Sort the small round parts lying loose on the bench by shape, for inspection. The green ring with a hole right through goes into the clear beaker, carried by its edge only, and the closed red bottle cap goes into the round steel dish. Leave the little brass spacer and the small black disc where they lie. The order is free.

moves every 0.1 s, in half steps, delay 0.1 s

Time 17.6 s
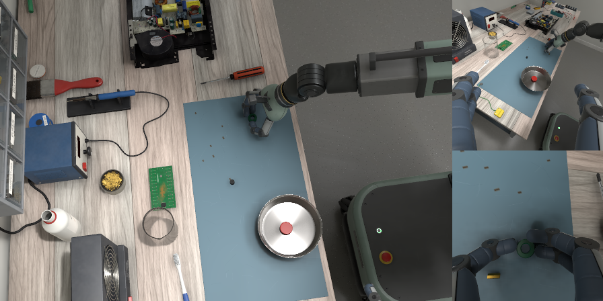C568 R513774381445584503481484597015t500479630i512506631m488516630e570716378 L546707255459552575583487555126t500575645i512426647m488426647e591677224

Rm500496499
Ri500499499
R500496500
R498486499
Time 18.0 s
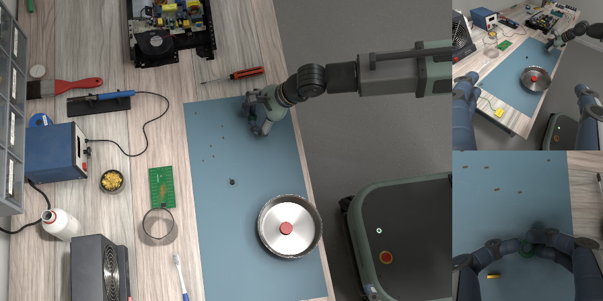C568 R513774381446584503481484597012t500482629i512506629m488516631e570716378 L546707255459552575583487555126t500575645i512426647m488426647e591677224

R496470495t500503499
R488450486t500502500i500500501
R479434472
R464424451499496504500t500502499
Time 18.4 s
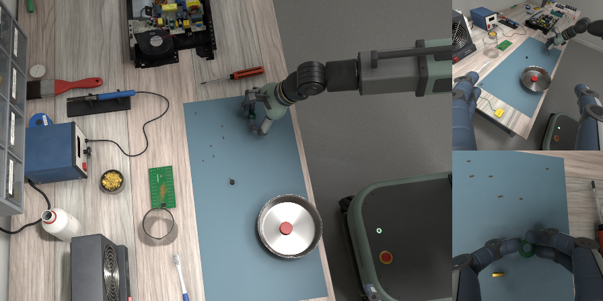C568 R512768379445584503481484597012t500482630i512505630m488516631e569711376 L546707255459552575583487555126t500575645i512426647m488426647e591677224

R451420432498492506500
R437424414497486510500
R429432404497484515500
R424442394497482518500
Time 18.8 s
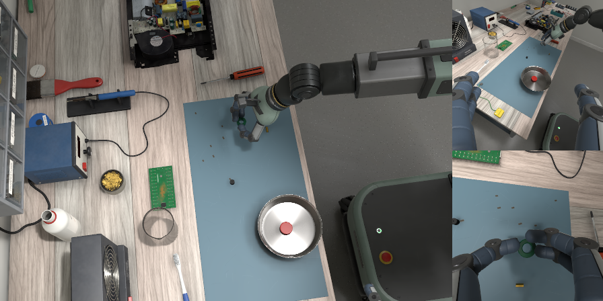C568 R503756367442581499477484596012t500482630i512506630m488516631e563703368 L546707255459552575583487555126t500575645i512426647m488426647e591677224

R420448392496480522500
R420458389496478522500
R418462388497478525500
R420468386497478525500
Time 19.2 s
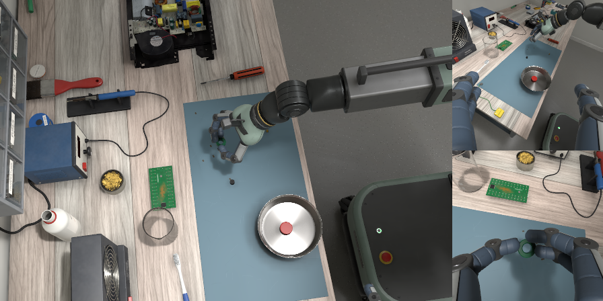C568 R490749349433574491468483593012t500482630i512506630m488516631e555701358 L546707255459552575583487555126t500575645i512426647m488426647e591677224

R417472387497478525500
R418478385498480523500
R416482384498480523500
R417488387497484520500i500500499
